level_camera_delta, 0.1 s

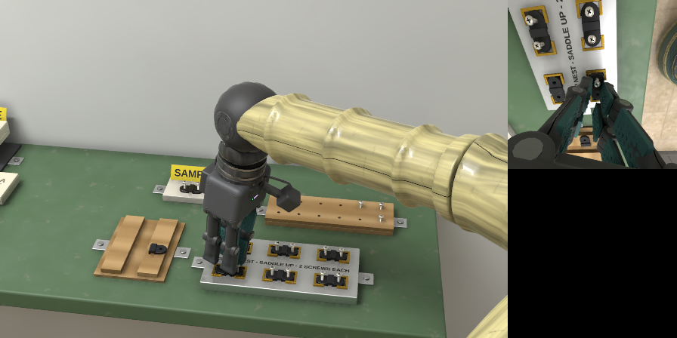R -38 687 859, -14 99 9, -52 0 -85, 13. Camera 1533, 0 54 84, 100 0 0

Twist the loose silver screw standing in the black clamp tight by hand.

R498500493500451500500
